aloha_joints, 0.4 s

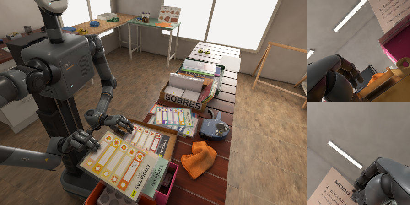R joints -3 99 -60 127 -84 -101 148, 403 -336 1146, 99 -15 -8, 8 -1 100, 0, tips 17 40 123, 24 53 124, 6 50 124, -14 42 56. L joints 12 12 -77 93 -81 -77 97, 427 -108 988, 83 -3 -56, -56 2 -83, 32, tips 16 -21 124, 26 -70 125, 6 -70 125, -13 -40 67. Torso joints 754. Base. Camera 685 -645 1662, -18 76 -63, 96 27 4
[0.205, 0.207, -1.339, 1.621, -1.412, -1.347, 1.696, 0.34, 0.016, -0.021, 0.124, 0.026, -0.070, 0.125, 0.006, -0.070, 0.125, -0.013, -0.040, 0.067, -0.059, 1.727, -1.050, 2.211, -1.460, -1.762, 2.582, 0.00, 0.017, 0.040, 0.123, 0.024, 0.053, 0.124, 0.006, 0.050, 0.124, -0.014, 0.042, 0.056, 0.754, 0.000, 0.000, 0.000]

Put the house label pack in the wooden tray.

[0.143, 0.162, -1.273, 1.716, -1.194, -1.297, 1.489, 0.33, 0.017, -0.022, 0.124, 0.026, -0.070, 0.125, 0.006, -0.070, 0.125, -0.013, -0.040, 0.067, -0.058, 1.723, -1.050, 2.208, -1.461, -1.760, 2.581, 0.00, 0.020, 0.066, 0.110, 0.023, 0.035, 0.115, 0.006, 0.034, 0.113, -0.013, 0.042, 0.057, 0.754, 0.000, 0.000, 0.000]
